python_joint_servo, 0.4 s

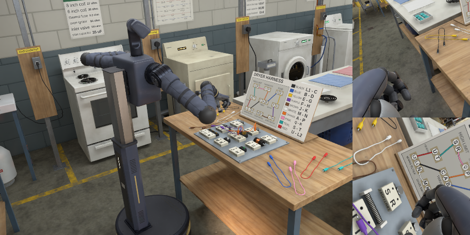R joints 20 56 -36 130 21 -81 30, 467 -277 142, 12 -32 -94, 96 28 2, 14, tips 17 27 107, 17 67 108, 7 44 74, -10 40 66, -21 39 59. L joints 80 121 -84 123 119 -51 -12, 320 432 271, -6 -33 -94, -99 17 0, 13, tips 17 -27 106, 18 -67 108, 6 -44 74, -10 -40 66, -21 -39 60. Torso joints 818. Base. Camera -756 -1613 865, 50 78 -38, 82 -57 -8
right.servo_j([0.352, 0.977, -0.622, 2.276, 0.374, -1.406, 0.523])
right.gripper.move(0.014)
right.move_thumb(0.017, 0.027, 0.107)
right.move_index(0.017, 0.067, 0.108)
right.move_middle(0.007, 0.044, 0.074)
right.move_ring(-0.010, 0.040, 0.066)
right.move_little(-0.021, 0.039, 0.059)
left.servo_j([1.389, 2.107, -1.472, 2.141, 2.082, -0.887, -0.205])
left.gripper.move(0.013)
left.move_thumb(0.017, -0.027, 0.106)
left.move_index(0.018, -0.067, 0.108)
left.move_middle(0.006, -0.044, 0.074)
left.move_ring(-0.010, -0.040, 0.066)
left.move_little(-0.021, -0.039, 0.060)
torso.move(0.818)
base.move(0.000, 0.000, 0.000)

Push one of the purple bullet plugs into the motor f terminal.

right.servo_j([0.275, 0.859, -0.530, 2.172, 0.517, -1.296, 0.703])
right.move_little(-0.021, 0.040, 0.059)
left.move_ring(-0.010, -0.040, 0.065)
left.move_little(-0.021, -0.039, 0.059)
